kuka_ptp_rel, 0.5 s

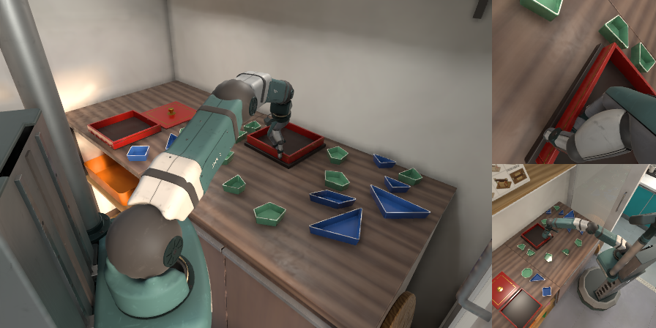R joints -48 65 46 55 -60, 545 498 43, 32 -43 -85, -15 86 -49, 0, tips 42 41 121, 21 49 122, 5 41 64. Torso joints 543. Base. Camera 96 -377 640, 27 79 -56, 95 -32 1

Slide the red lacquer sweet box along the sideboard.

PTP_REL {A1 0.28, A2 -5.62, A3 10.68, A4 -2.27, A5 -0.09}
